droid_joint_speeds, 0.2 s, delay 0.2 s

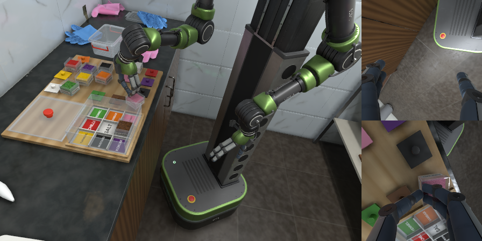R joints -26 -2 107 -31 -99 -104, 430 -93 932, -8 13 -99, -54 83 15, 0, tips 0 -5 145, 12 8 146, -12 8 146. L joints 2 -50 111 -1 -80 -1, 122 222 787, 38 0 -93, -93 0 -38, 126, tips 0 75 145, 12 -74 147, -12 -74 147. Torso joints 745. Base. Camera 597 633 1537, -35 -61 -71, -91 39 12

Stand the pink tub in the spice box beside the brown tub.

[-0.06, 0.29, 0.26, 0.11, -0.28, -0.63, 1.00, 0.000, 0.000, 0.000, 0.000, 0.000, 0.000, 0.000, 0.000, 0.000, 0.02, 0.00, 0.00, -0.01, 0.00, -0.02, 0.00, 0.000, 0.000, 0.000, 0.000, 0.000, 0.000, 0.000, 0.000, 0.000, 0.000, 0.000, 0.000, 0.00]
